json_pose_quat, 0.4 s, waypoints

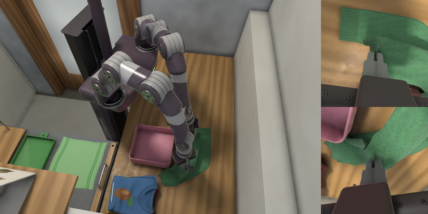R 459 -277 893, 8 -7 -99, 66 75 0, 3. L 445 -102 894, 30 6 -95, 24 -97 1, 3. Base. Camera 525 -672 1957, -23 51 -83, 91 40 -1
{"right": {"position": [0.459, -0.277, 0.893], "rotation": [0.052, 0.351, 0.935, -0.019], "gripper": 0.003}, "left": {"position": [0.445, -0.102, 0.894], "rotation": [0.012, -0.980, -0.121, -0.156], "gripper": 0.003}, "base": [0.000, 0.000, 0.000]}

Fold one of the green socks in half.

{"right": {"position": [0.475, -0.256, 0.866], "rotation": [0.056, 0.349, 0.935, -0.023], "gripper": 0.001}, "left": {"position": [0.468, -0.083, 0.868], "rotation": [0.009, -0.980, -0.121, -0.156], "gripper": 0.000}}
